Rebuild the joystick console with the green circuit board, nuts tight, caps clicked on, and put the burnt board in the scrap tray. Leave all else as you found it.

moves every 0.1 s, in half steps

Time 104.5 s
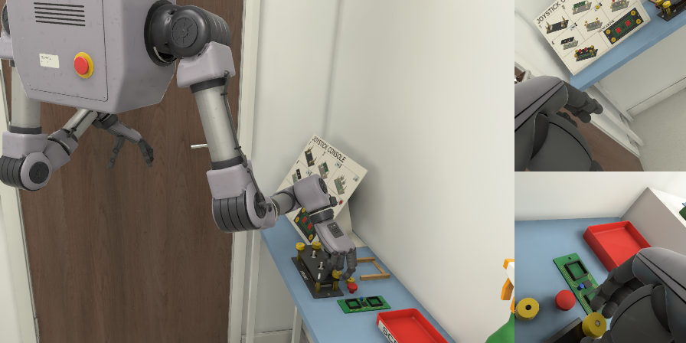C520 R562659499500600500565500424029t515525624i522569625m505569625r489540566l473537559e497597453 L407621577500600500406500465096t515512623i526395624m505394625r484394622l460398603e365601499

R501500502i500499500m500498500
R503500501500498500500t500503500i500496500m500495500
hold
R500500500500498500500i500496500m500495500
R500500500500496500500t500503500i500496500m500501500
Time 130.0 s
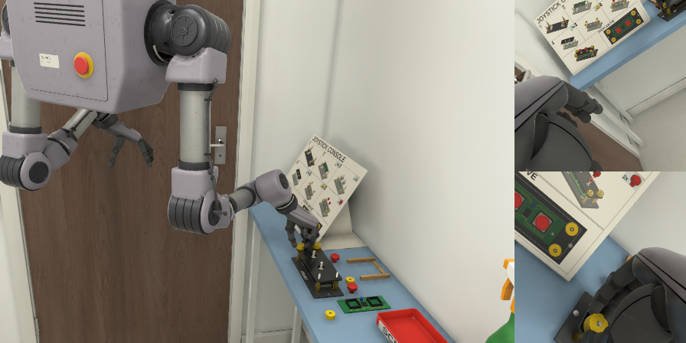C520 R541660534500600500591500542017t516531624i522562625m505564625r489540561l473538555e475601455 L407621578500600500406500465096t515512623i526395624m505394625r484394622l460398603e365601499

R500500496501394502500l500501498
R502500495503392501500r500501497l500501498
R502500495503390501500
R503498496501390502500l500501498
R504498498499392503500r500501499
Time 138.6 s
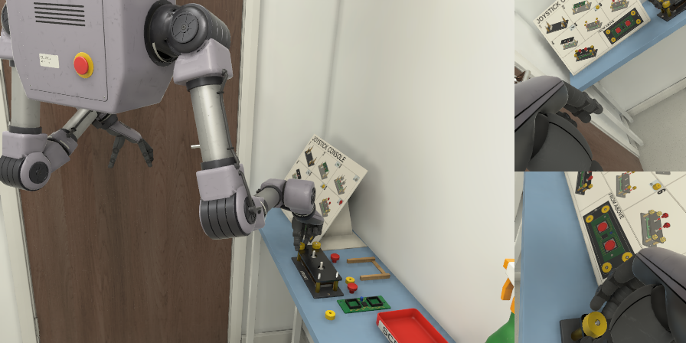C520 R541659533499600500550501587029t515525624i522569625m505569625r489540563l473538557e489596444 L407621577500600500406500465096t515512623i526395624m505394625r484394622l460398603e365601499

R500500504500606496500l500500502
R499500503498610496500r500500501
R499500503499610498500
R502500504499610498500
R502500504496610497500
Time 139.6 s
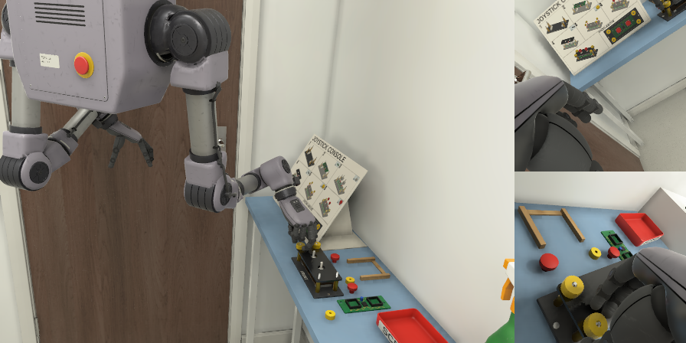C520 R541659534501600501567500425030t515524624i523569625m505569625r489540566l473538559e478601486 L407621578500600500406500465096t515512623i526395624m505394625r484394622l460398603e365601499

hold
R500502500498500501500
R501500502
Rm500498500
Rt500503501i500496501m500495500
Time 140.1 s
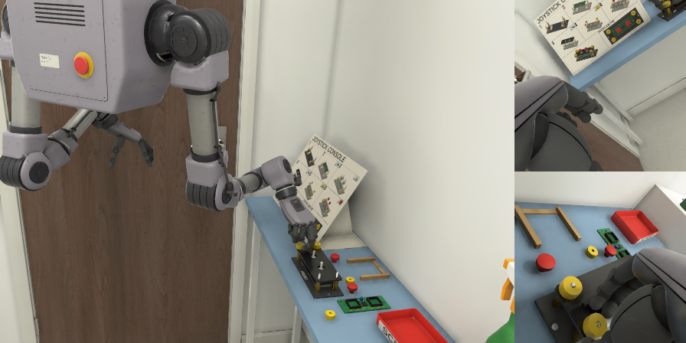C520 R541659534500600500566500424030t515524624i523569625m505569625r489540566l473538559e478601487 L407621578500600500406500465096t515512623i526395624m505394625r484394622l460398603e365601499

R498502501499498503500i500496500m500495500
Rt500504500i500496500m500495500
R500500500500498500500t500505500i499494500m500499500
R500500500500496500500t500505500
R498500501500490500500t500504500i499495500
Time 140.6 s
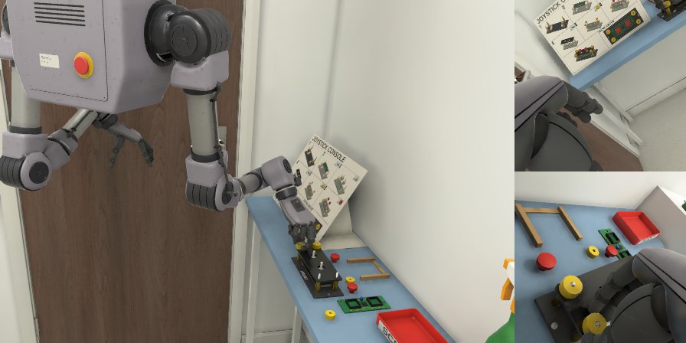C520 R541659534500600500567500426020t515530625i522564626m505565626r489540566l473538559e478601486 L407621578500600500406500465096t515512623i526395624m505394625r484394622l460398603e365601499

R498502501500454500500t500503499i500497499m500496499
R498502501502414499500t501511496i499493497m500492497r500500498l500500498
R497500499502396499500t502518494i499490496m500489496r500500497
R497500499500390500500t502519494i499489497l500500497
R497500499500388500500t501518494i499490497r500500497
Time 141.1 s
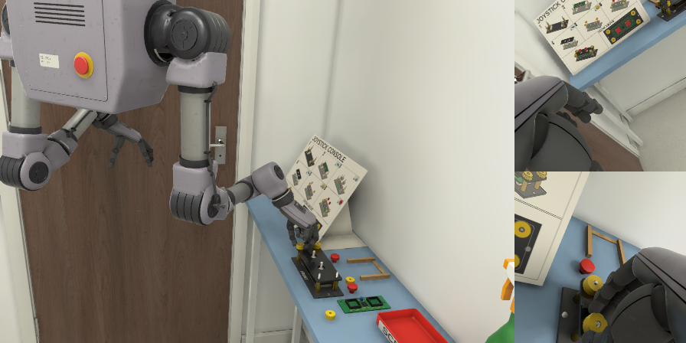C520 R541659534500600499600500491017t516531624i522563625m505563625r489540563l473538557e472603468 L407621578500600500406500465096t515512623i526395624m505394625r484394622l460398603e365601499

R497500499503390501500r500500497l500500498
R499500498503392501500l500500498
R499500498503392501500r500500497l500500498
R499500498503390501500
R501500497501392502500r500501497l500501498
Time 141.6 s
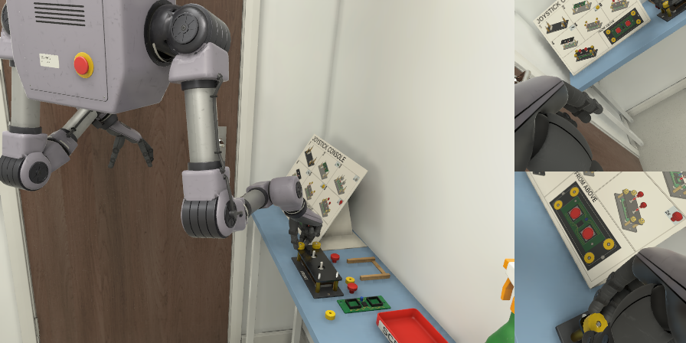C520 R541659534501600499559500581017t515531624i522562625m505563625r489540559l473538554e484598446 L407621577500600500406500465096t515512623i526395624m505394625r484394622l460398603e365601499

R501500497501392502500
R501500497501392502500
R504498498501390502500r500501499l500501498
R504498498499390503500
R504498498500390504500
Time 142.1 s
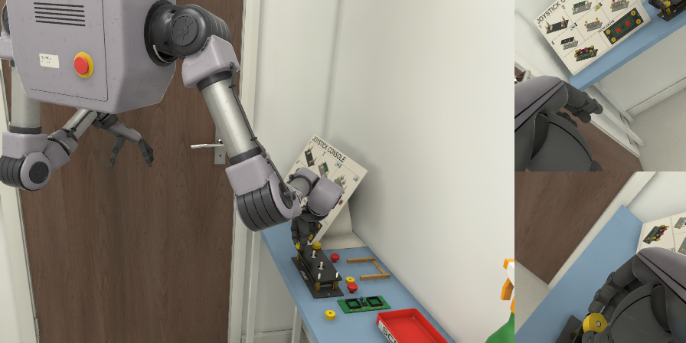C520 R541659533502600499463501593017t515531624i522562625m505563625r488542556l472539551e511589446 L407621578500600500406500465096t515512623i526395624m505394625r484394622l460398603e365601499

R504498500500394504500r500501499l500501499
R503498501499396503500
R503498501499402503500
R501498502499440503500
R501498502498476501500
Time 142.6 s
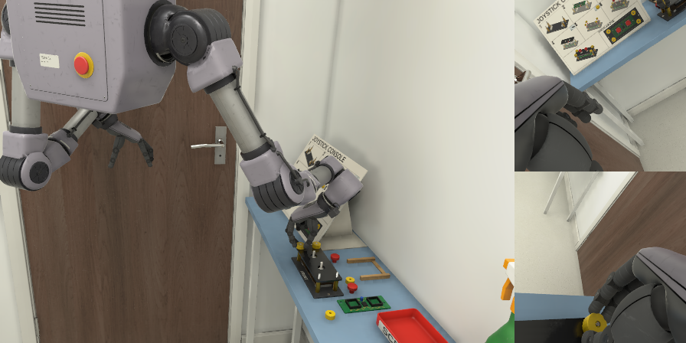C520 R541659533500600501406500534017t516531624i522562625m505563625r488543555l472540550e516591468 L407621578500600500406500465096t515512623i526395624m505394625r484394622l460398603e366601499

hold
Rt501515495i499491497m500493497
Rt500512496i499493498m500494498
hold
R501498502500502500500t500507498i500496499m500497499
Rt500501500i500499500m500499500
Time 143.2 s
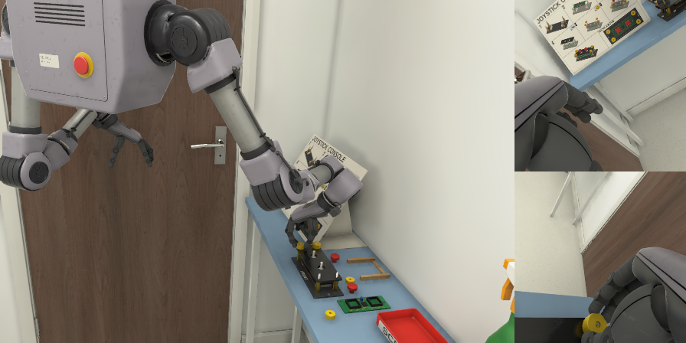C520 R541659533500600500405500532018t516530624i522563625m505563625r488543555l472540550e516591469 L407621578500600500406500465096t515512623i526395624m505394625r484394622l460398603e365601499

R501500502500502500500t501500500i500501500m500501500
R501500502500502500500t500499500
R500500500500526500500i500501500m500501500
R500500500500568500500t499499500i500501500m500501500
R498500496500598500500t500496500i501505500m500505500r500500501
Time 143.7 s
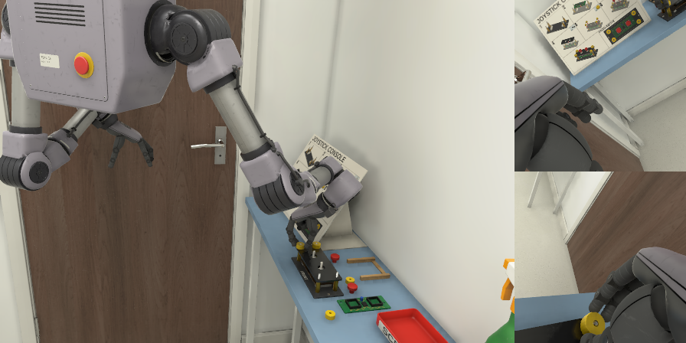C520 R541659534500600500416500555022t516528624i522565626m505565626r488543555l472540550e516590462 L407621578500600500406500465096t515512623i526395624m505394625r484394622l460398603e365601499

R496500497502606499500t500495500i501506500r500498505l500499504
R497500499502608499500t500497500i500504500r500497506l501498506
R498500501502608499500r500498507l501498506
R496500502502610499500i500499500r500500505l500499504
R497500504501608497500r500500504l500499503
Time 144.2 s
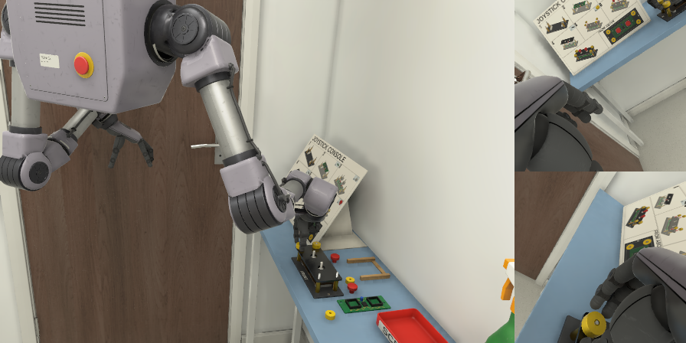C520 R541659533499600499503501600030t516524624i523570626m505569626r489540563l473538557e503591442 L407621577500600500406500465096t515512623i526395624m505394625r484394622l460398603e365601499

R497500504501606497500
R497500504501610497500
R499502503500608496500r500500501l500500501
R500500504498608496500
R500500504498610496500
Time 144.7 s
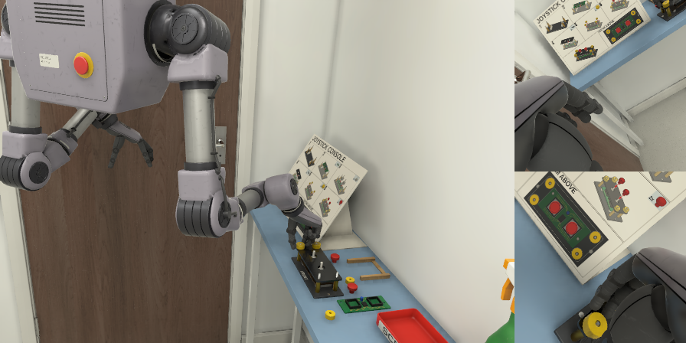C520 R541659534499600500586501552030t516524624i522569626m505569626r489540566l473537559e477600452 L407621577500600500406500465096t515512623i526395624m505394625r484394622l460398603e365601499

R501500502498610496500
R501500502499610498500
R502500504497606499500
R501500502497608499500
R503498501497610499500
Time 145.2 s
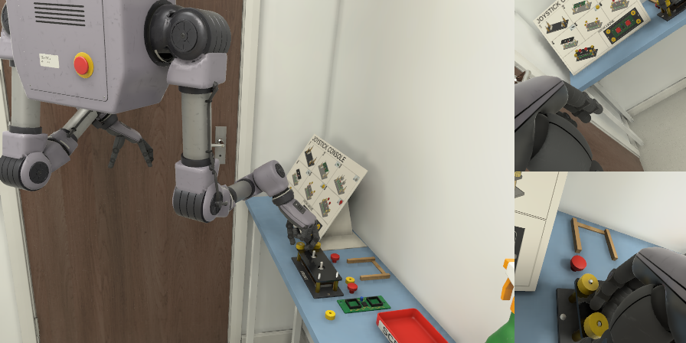C520 R541659534499600501589501455030t516524624i522569626m505569626r489540566l473537559e474603477 L407621578500600500406500465096t515512623i526395624m505394625r484394622l460398603e366601499

R502496499496586500500
R502496499496540500500
R499500498
hold
hold
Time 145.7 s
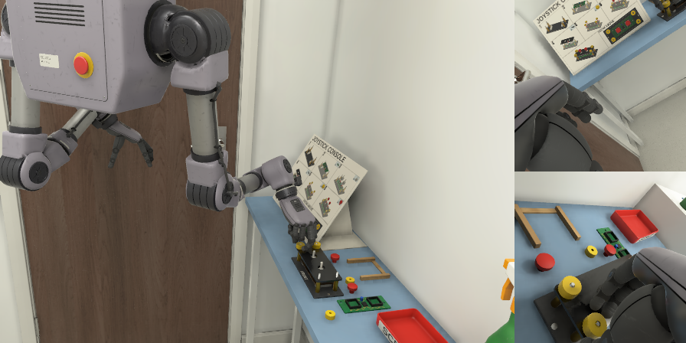C520 R541659534500600500565500424030t516524624i522569626m505569626r489540566l473537559e479601487 L407621577500600500406500465096t515512623i526395624m505394625r484394622l460398603e365601499

Rt499503500i500495500m500496500
R498502501t499505500i499493500m500495500
R498502501500498500500i499493500m500494500
R500500500500496500500t500505500i499493500m500497500
Rt500504500i500498499m500500499
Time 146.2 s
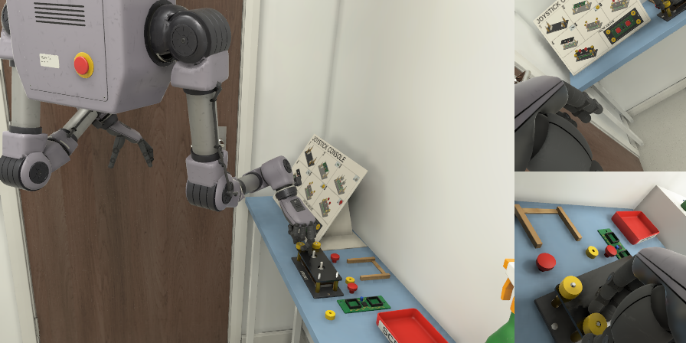C520 R542659534500600500567500425020t515529624i522563626m505565626r489540566l473537559e478601487 L407621577500600500406500465096t515512623i526395624m505394625r484394622l460398603e365601499

R498500501500498500500t501500500i500496499m500498499
R498502501500474500500t501507498i499493498m500494498r500500499l500500499
R498502501500430500500t501514496i499488497m500490497r500500497l500500497
R496500502501402502500t502519494i499486496m500489496
R496500500500392500500r500500497l500500497
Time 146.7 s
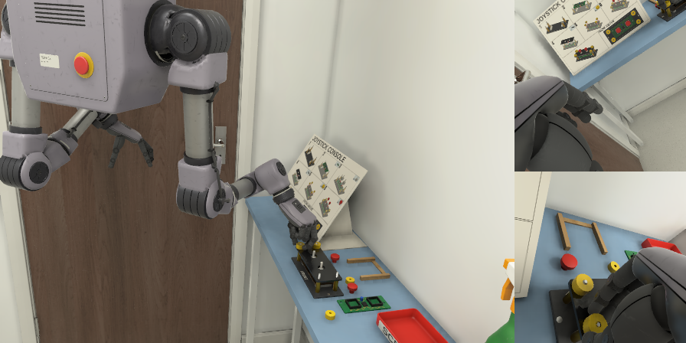C520 R541659534499600499592500461017t515531624i522562626m505563625r489540564l473537557e474603476 L407621577500600500406500465096t515512623i526395624m505394625r484394622l460398603e365601499

R496500500502390499500r500500497l500500498
R495500498503390501500t502519493l500500498
R496500497501392502500r500500497l500500498
R498500496502392499500
R498500496503390501500t501518494r500501497l500501498
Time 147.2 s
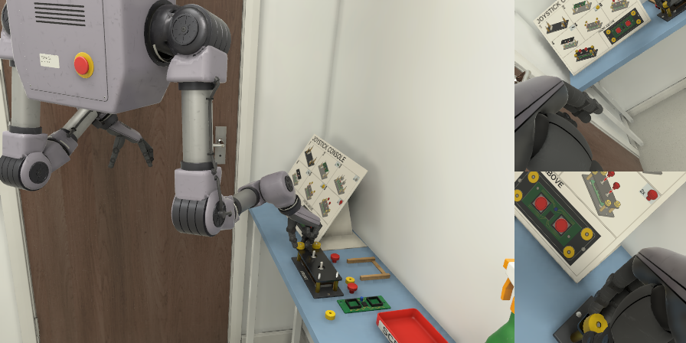C520 R541659534501600499581500559017t515531624i522562626m505563625r489540560l473537554e478600451 L407621578500600500406500465096t515512623i526395624m505394625r484394622l460398603e365601499

R498500496501390502500
R501500497501392502500
R501500497501394502500r500501498l500501499
R503500496501392502500
R503500496499390503500
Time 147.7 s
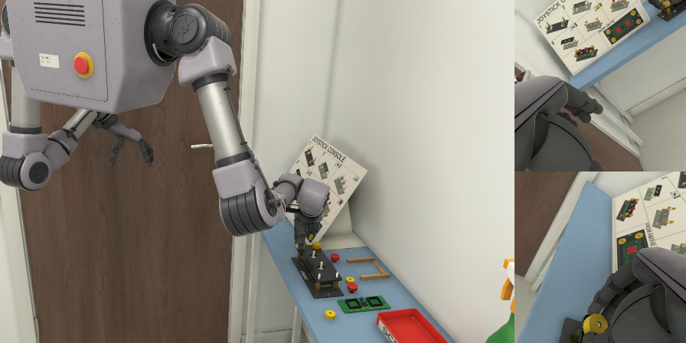C520 R541659534502600500493500600017t514530624i522561626m505563625r488542556l473539552e504591442 L407621578500600500406500465096t515512623i526395624m505394625r484394622l460398603e365601499

R504500498499392503500t502519494m500492497r500501499l500501499
R504498498499392503500
R504498498499394503500
R504498500499394503500
R503498501499420503500
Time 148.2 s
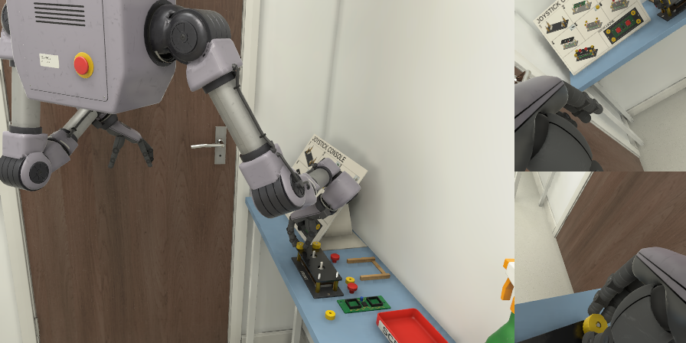C520 R541659533501600501412500548017t515530624i522561626m505563625r488543555l472540551e516590463 L407621578500600500406500465096t515512623i526395624m505394625r484394622l460398603e366601499

R503498501499460503500
hold
hold
hold
R501498502499502498500t501510497i500494498m500496498
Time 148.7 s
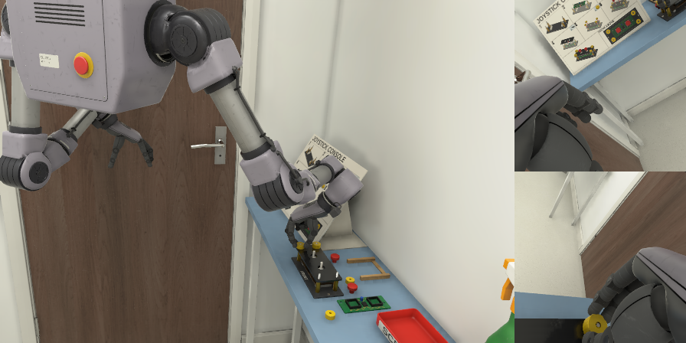C520 R541659533499600501405499532017t515530624i522561626m505563625r488543555l472540551e516591469 L407621578500600500406500465096t515512623i526395624m505394625r484394622l460398603e365601499

Rt500499500i500499500m500499500
R504500503500502500500i500501500m500501500
R504500503500510500500
R501500502499548498500t500499500i500501500m500501500
R500500500499586498500m500501500
